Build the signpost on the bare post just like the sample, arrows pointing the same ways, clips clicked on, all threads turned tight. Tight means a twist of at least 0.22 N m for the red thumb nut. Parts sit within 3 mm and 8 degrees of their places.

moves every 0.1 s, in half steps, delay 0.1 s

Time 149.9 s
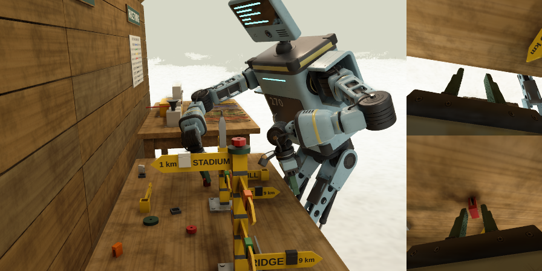C513 R496646644528595513458500591029e495564707 L575624557526596499502500600044e628550529

R500502500
R500500500500500500471
hold
hold
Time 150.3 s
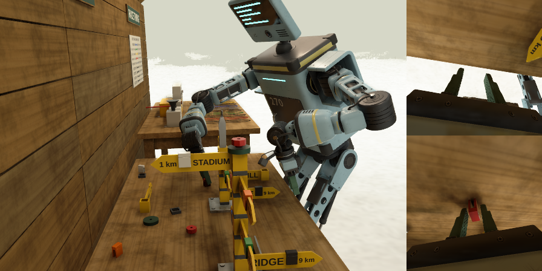C513 R496647644528595513458500591016e495564707 L575624557526596499502500600044e628550529

hold
hold
hold
R498478499e492482503
R496454498500504500500e486468507
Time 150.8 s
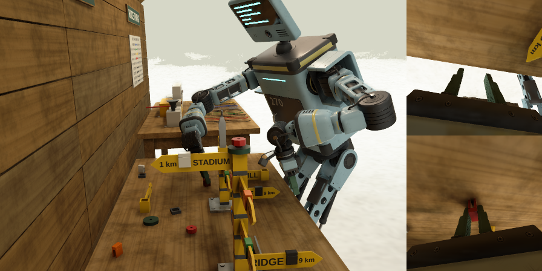C513 R496645644528595513458500591015e494563707 L575624557526596499502500600044e628550529

R494426489502520496500
R497410479503540493500
R498408466503558488500
R498414457501572487500e490470513
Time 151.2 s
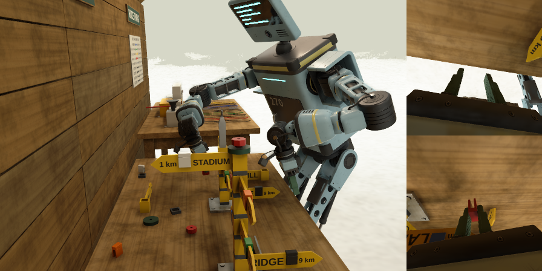C513 R496630641533594508478500597015e492557709 L575624557526596499502500600044e628550529

R498422457500578487500e488472521
R499426460499580488500e488476530
R501432465498580490500e490478537
R502430466497582492500e491472544
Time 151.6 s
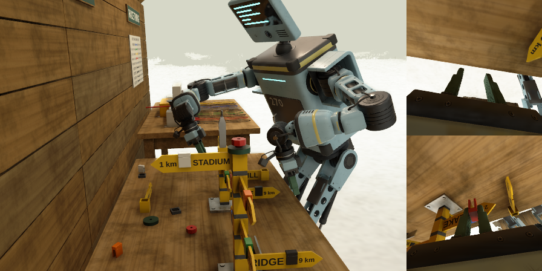C513 R495611631539590482542500591015e489550715 L574624557526596499502500600044e628550529

R507436470496582494500e491470544
R510436474497580497500e492466541
R516438479497576497500e494460532
R520440481497572497500
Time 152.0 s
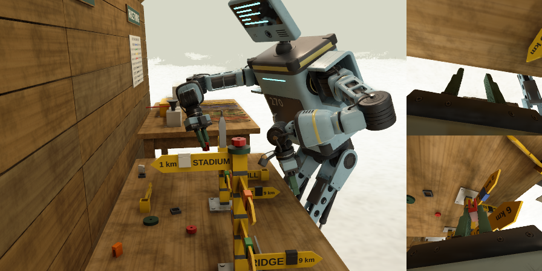C513 R497597625524589460586501552015e487542724 L574624557526596499502500600044e628550529

R529446480499568497500
R536448479501562498500
R539456483502548501500
R533466486502532501500
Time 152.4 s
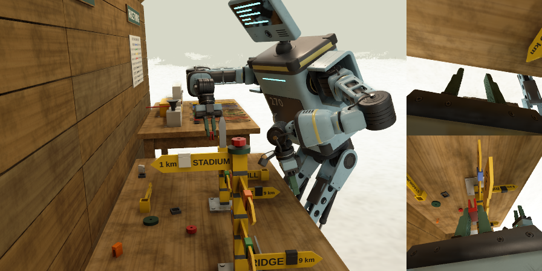C513 R504586621504588453599501510015e487533722 L575624557526596499502500600044e628550529

R519482493501516498500
hold
hold
R508504497496500500500
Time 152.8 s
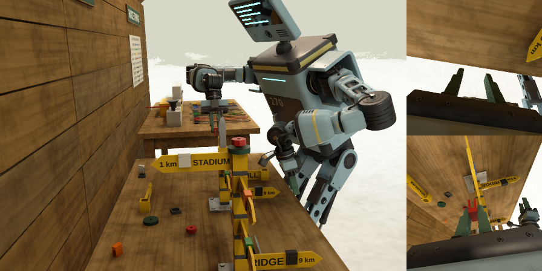C513 R507583620502588453600500503015e487532720 L574624557526596499502500600044e628550529

R515506496
R520508496496500500500
R518508495494500499500e500502500
R512512497
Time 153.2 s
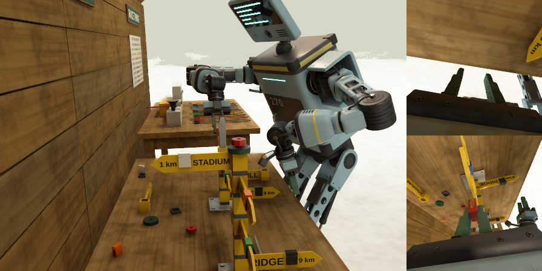C513 R510585619502586450600500503015e487533720 L575624557526596499502500600044e628550529

R503514499
R500524500
R498530499
R500530500
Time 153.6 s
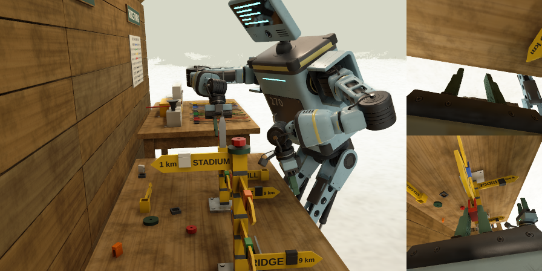C513 R511590619502586449600500503015e487535720 L575624557526596499502500600044e628550529

R500528500
R500522500
R500516500
hold
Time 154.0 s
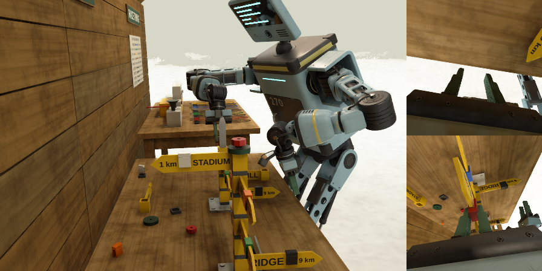C513 R511594619502586449600500503015e487538720 L575624557526596499502500600044e628550529

R500508500
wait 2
R500504504
R500502509502498501500
R499502513
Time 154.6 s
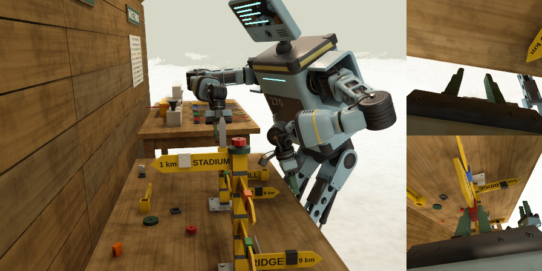C513 R511594619502586449600500504015e487538720 L575624557526596499502500600044e628550529

R499502513504500500500
R498502508513500500500
R499504506523500502500
R500504504523500502500
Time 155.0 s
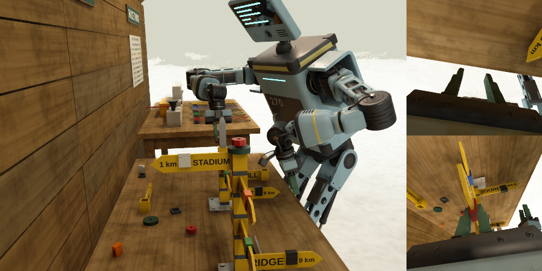C513 R511595621502590457600500504015e487536718 L575624557526596499502500600044e628550529

R500506504517500501500
R499512502509500500500
R500518500e502500492
R500526500
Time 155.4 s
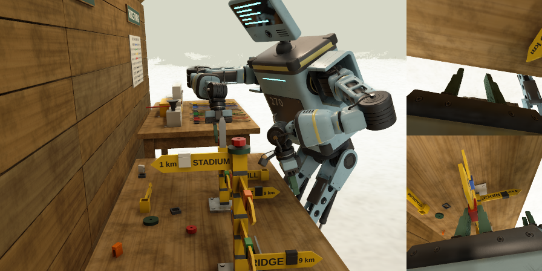C513 R511595621501593464600500504015e488534714 L575624557526596499502500600044e628550529

R500534500
R500538500
R500542500
R500544500
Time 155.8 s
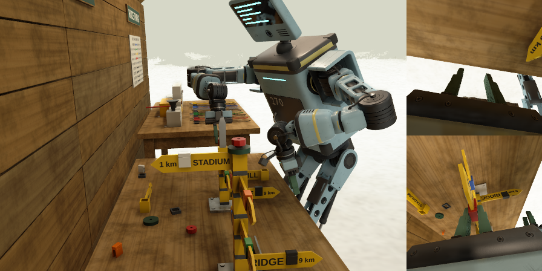C513 R511596621501593463600501504015e488534714 L575624558526596499502500600044e628549529

R500540500
R500530500
R500516500
R499504502
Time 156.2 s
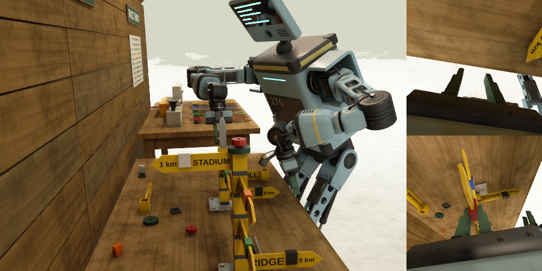C513 R511596621501593463600500504015e488534714 L575624557526596499502500600044e628550529

R501494503
R502488501
R500486500500500500500
R501488498
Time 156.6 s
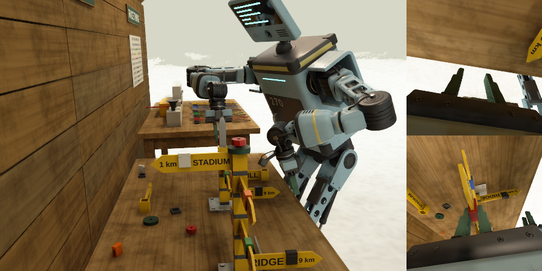C513 R511594621501594465600500504015e488533713 L574624557526596499502500600044e628550529

hold
R500496500
R498498504
hold
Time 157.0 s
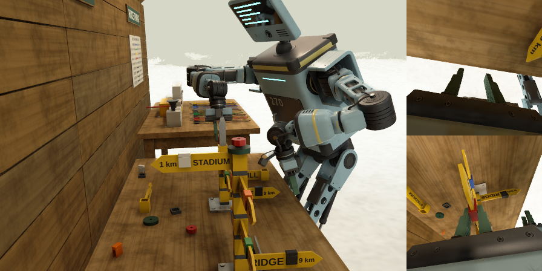C513 R511593621501594465600500504015e488533713 L575624557526596499502500600044e628549529

R500500504
hold
hold
R499500502504500500500
R499500502509500500500
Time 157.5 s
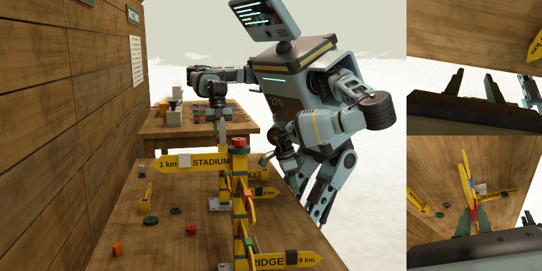C513 R511593621501594465600500504015e488533714 L575624557526596499502500600044e628549529

R500504500
R499510502504500502513
R501508503502500501500
hold
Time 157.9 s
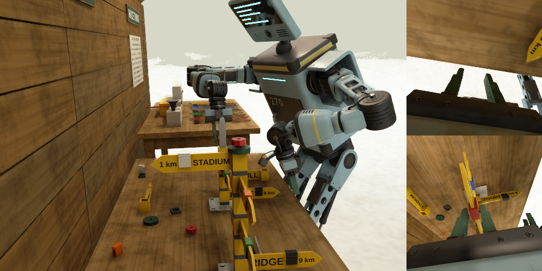C513 R510594621501595469600500504028e488533711 L574624557526596499502500600044e628550529

hold
R500498500
R499480506
R498458514e498470519
R490442522496506500500
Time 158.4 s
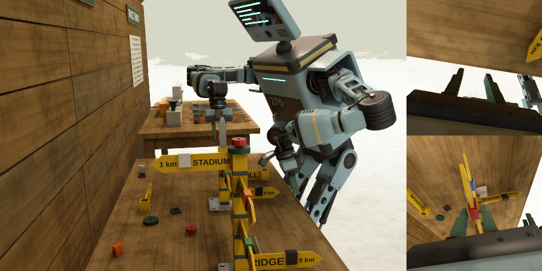C513 R511591622501595469600500504028e488530713 L574624557526596499502500600044e628549529

R475442530491516500503
R439466542484532501500
R404494551479544502508
R388520557476552504500
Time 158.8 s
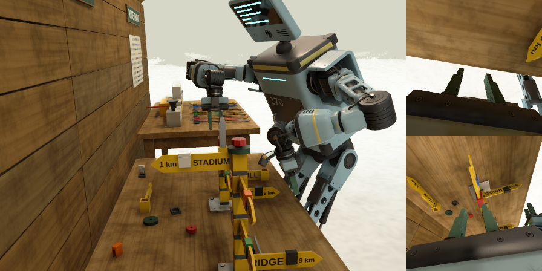C513 R504582628496593462600501491031e487527723 L575624557526596499502500600044e628549529

R387536558475558506506e508534594
R393548561476560509500e512538578
R396554564479562512506e515548564
R398558568483564514500e515552553
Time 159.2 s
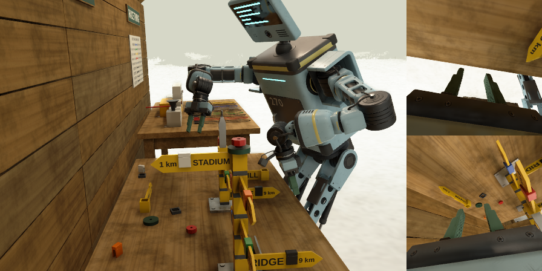C513 R478590643470583453585500447048e490537747 L575624557526596499502500600044e628549529

R402566569485564513505e515554535
R407568569487564514500e512550521
R410572571492562514505
R411574569495556511500
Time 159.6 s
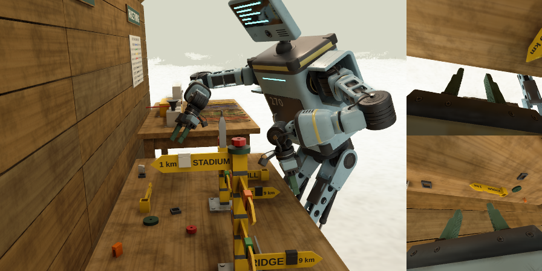C513 R460602656446575463556500417053e492545752 L574624557526596499502500600044e628549529

R410572567497550507500
R412574563497542505500e504536486
R411574560499534506500e501530483
R414570553500524504500e502528481
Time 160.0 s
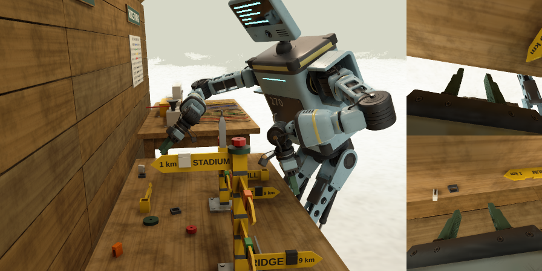C513 R438620673430570486519500402058e494556750 L575624557526596499502500600044e628550529

R421566547500518500500
R436548534500510500500
R460534521
R481516509
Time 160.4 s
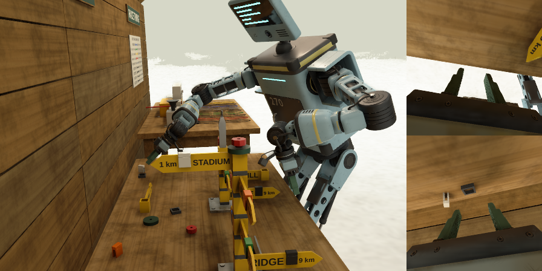C513 R423633683428569495508500400058e494561747 L574624557526596499502500600044e628550529

hold
hold
hold
R492518498498500499496
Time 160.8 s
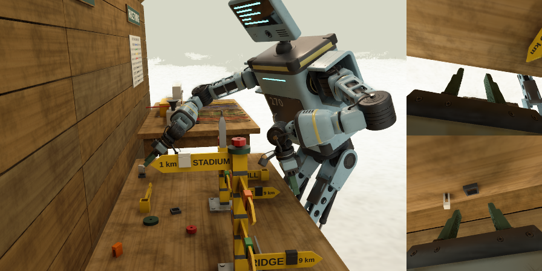C513 R421634683428569494508500400058e494561747 L575624557526596499502500600044e628550529

R484538497498500499492
R479550497
R479550497e502522468
R481542498e501518470
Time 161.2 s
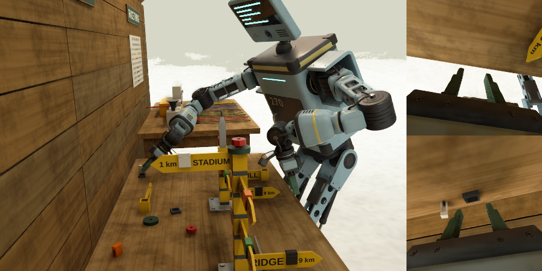C513 R417643683428570494508500400050e495566741 L574624557526596499502500600044e628550529

R487532499e502516477
R494520499e504510486
hold
R498500499
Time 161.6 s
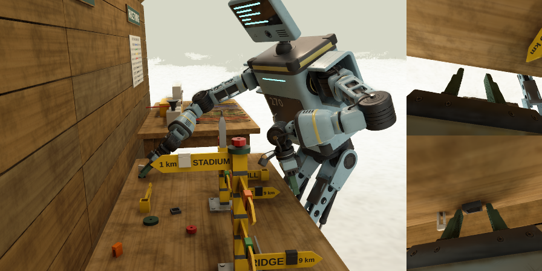C513 R415648683428569494508500400050e495568737 L574624557526596499502500600044e628550529

R500502500
R500500500500498500479
R500500500
hold
